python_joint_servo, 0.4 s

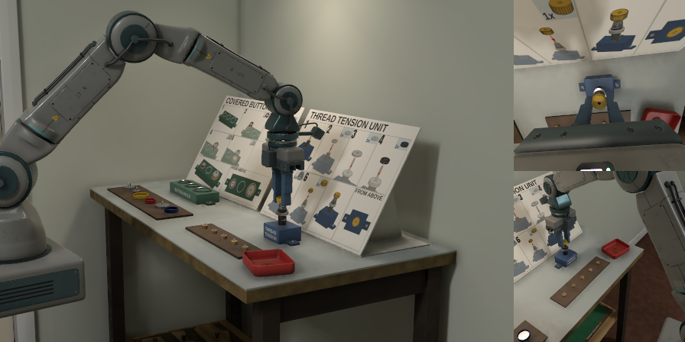R joints 27 37 8 82 -5 61 170, 605 -211 95, 1 1 -100, -13 -99 -1, 25. Torso joints 424. Camera -390 -1490 469, 58 80 -19, 81 -59 0
arm.servo_j([0.465, 0.651, 0.140, 1.427, -0.085, 1.066, 2.959])
arm.gripper.move(0.025)
torso.move(0.424)

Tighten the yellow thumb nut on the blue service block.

arm.servo_j([0.443, 0.649, 0.111, 1.428, -0.070, 1.067, 2.990])
arm.gripper.move(0.018)
